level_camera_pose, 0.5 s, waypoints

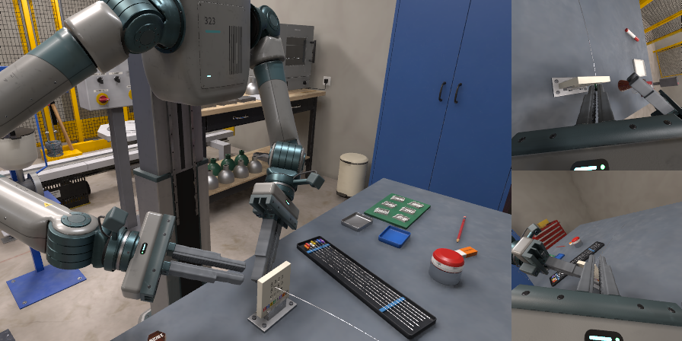R -25 357 457, 97 25 5, -10 54 -83, 10. L 17 410 514, -22 65 -73, -49 -72 -49, 6. Camera 490, 1 36 93, 100 -2 0
R494589364597525505490554417010 L504602379478565427451428451006

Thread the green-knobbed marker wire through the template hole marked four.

R494589365597525505490554417010 L505602379479564427451428451006
